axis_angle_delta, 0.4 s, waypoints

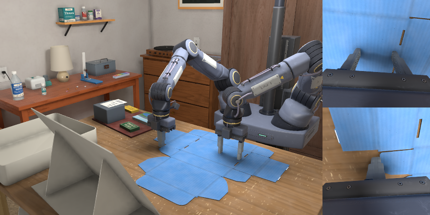R 617 -194 15, 0 -1 -100, 0 100 -1, 0. L 516 64 15, 0 0 -100, 0 100 0, 70. Base. Camera 1479 532 570, -72 -61 -33, -64 77 -1

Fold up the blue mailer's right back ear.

right position: 0.0 0.7 2.1; rotation: 0.96 0.00 0.26 0.5; gripper: 0.0
left position: -0.1 0.0 -1.0; rotation: -0.71 0.69 -0.10 0.2; gripper: 7.0
base: 0.0 0.0 0.0
